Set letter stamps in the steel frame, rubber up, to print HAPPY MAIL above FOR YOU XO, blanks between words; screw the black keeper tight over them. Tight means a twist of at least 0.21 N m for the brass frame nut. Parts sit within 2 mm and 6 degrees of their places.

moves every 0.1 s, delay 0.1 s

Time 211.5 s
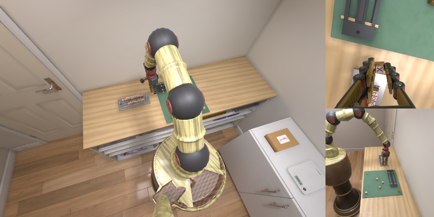C561 R484732416504600495552494415021e504583356

R430498474498509501500
R430498474498509501500
R431499475499508500500
R435500478499508500500
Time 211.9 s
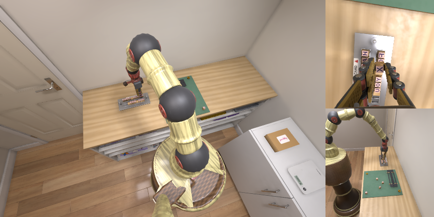C561 R456732407504600493541492409021e489585351

R443503480499508501500
R457508484499507501500
R472511489499506501500
R486512494
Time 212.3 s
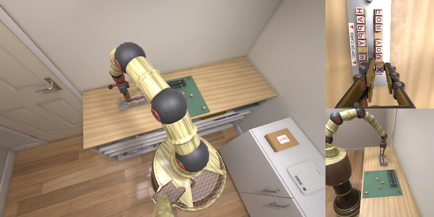C561 R433734399504600492531491405021e477589346

R495509498
R499505500
hold
hold
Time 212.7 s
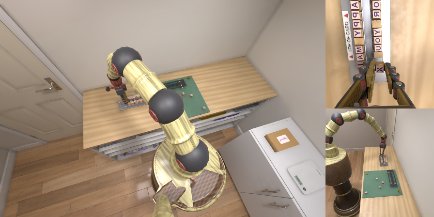C561 R429738397503600491528490405021e474593347

hold
Re496501505
hold
hold
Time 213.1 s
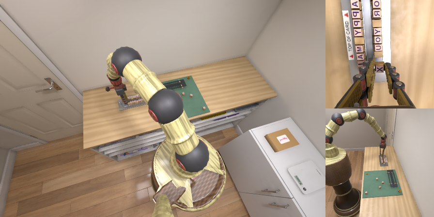C561 R429738397503600491528490405021e474593347

hold
R503500500
R504501501500501500500
R503503501
R502504500
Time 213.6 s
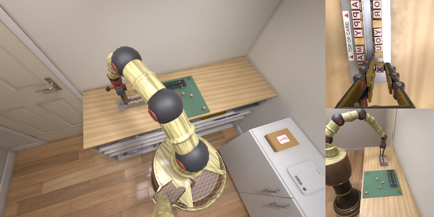C561 R429739397503600491528490405021e474593348

R501504500
R501504500
R501504500
R502505499
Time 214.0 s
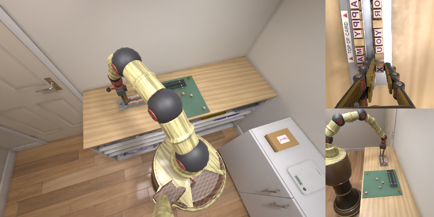C561 R429741398503600491528490404021e473595348

R502504499
R502504500
R501504500
R501505500
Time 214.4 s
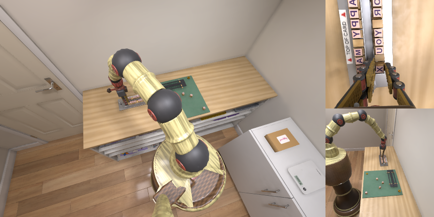C561 R429744398503600491528490404021e473597349

R501503499502500501500
R502502499503500502500
R502500499504500502500
R502500499504500501500
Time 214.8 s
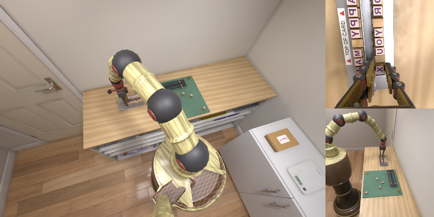C561 R429746397502600493528492404021e473597348

R502500499503500501500
R501500499502500501510
R501500499501500500507
hold
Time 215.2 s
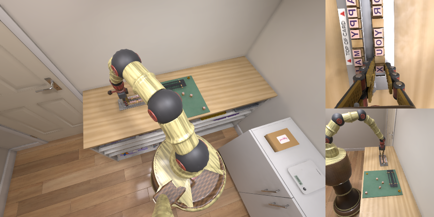C561 R429746397500600497528497404021e473596347

hold
hold
hold
R502497500
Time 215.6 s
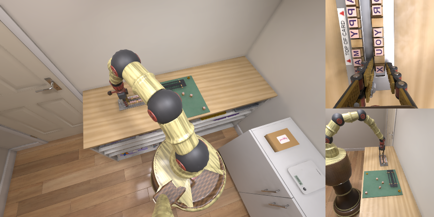C561 R429747397501600497528497404029e472596347

hold
hold
hold
hold
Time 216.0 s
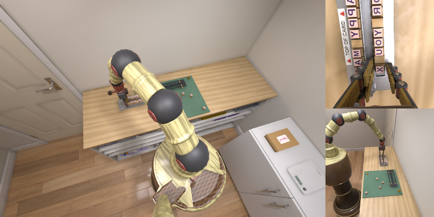C561 R429747397501600497528497404029e473596347

hold
R503499500
hold
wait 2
R502487500
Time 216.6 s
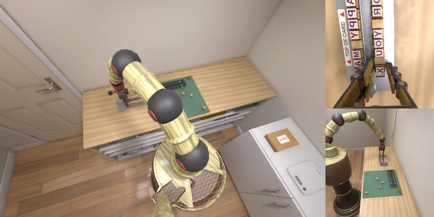C561 R430747397501600497528497404029e473596347

R504476501
R515464503500498501500
R531463504500495500500
R551471507500493500500
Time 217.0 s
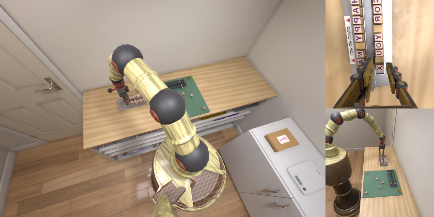C561 R434737398500600498529498404029e476590346

R567486510500492500500
R575497511499492500500
R575499512500491500500
R574499512500490499500
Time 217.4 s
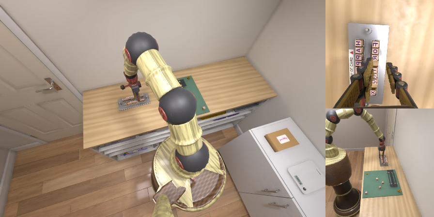C561 R458732402500600498540498408029e489580347

R575499510500490499500
R574498511500490499500
R575499510501489499500
R574499511501488499500
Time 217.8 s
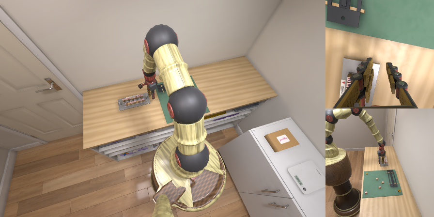C561 R488732406500600498552499415029e505576351

R574499511500488500500
R574499511500489500500
R574499511501489499500
R573499511501489499500
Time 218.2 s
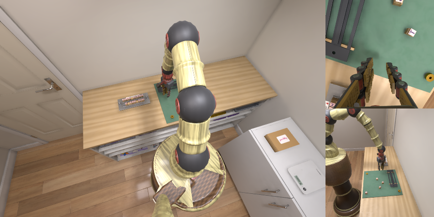C561 R517732411499600499565500424029e522575354

R573498511501489499500
R574499510500490499500
R573499510500490499500
R567503510501491499500
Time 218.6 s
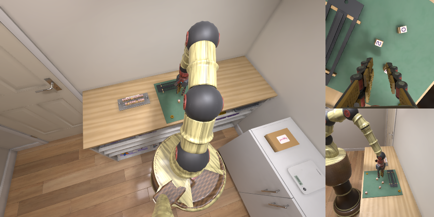C561 R546733415499600499575500434029e539577356

R558507509501492499500
R540515505500492499500
R522519503500493499500
R508519501
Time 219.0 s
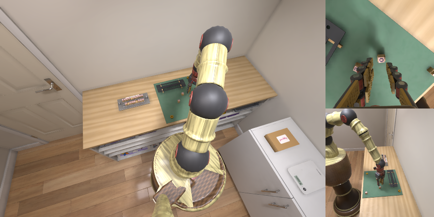C561 R566737418499600499582501443029e552582358

R502512500501498499500
R500506498
hold
hold
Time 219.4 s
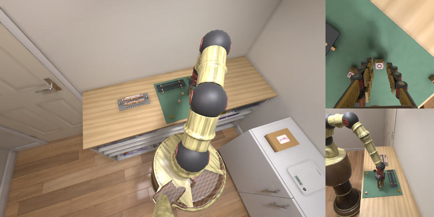C561 R568742419500600500584500446029e554587360

hold
hold
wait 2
R498498498
hold
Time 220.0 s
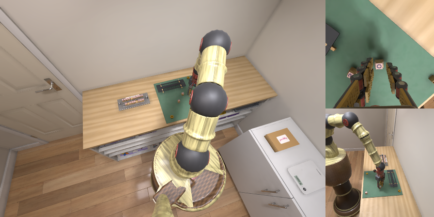C561 R568742419500600500584500446029e554587360

hold
hold
R500499499
R499501499500501500500
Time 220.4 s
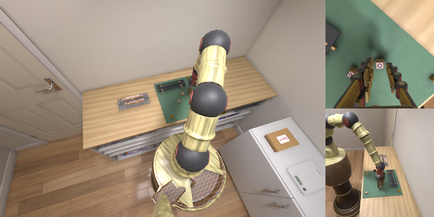C561 R567742419500600500584500446029e554587360

R499504499
R500507499
R500508498
R500508498501500500489
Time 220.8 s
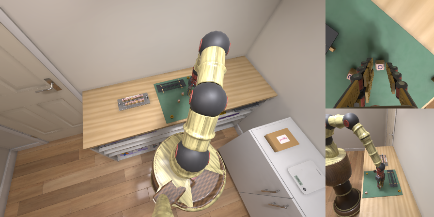C561 R567745419500600500584500445029e554588361

R500505498
R500502499
hold
hold
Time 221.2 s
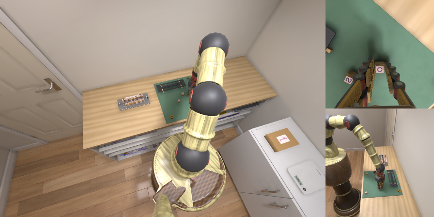C561 R567747419500600500583500445022e554590362

hold
R500488498500500500495
R497476498500499500500
R486463497500493499500
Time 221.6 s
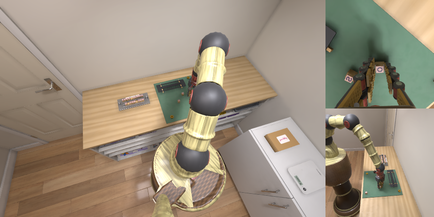C561 R567745418500600501584500445021e554590361

R471461493499485499500
R450471490499478499500
R435485487499474499500
R426496486499471499500
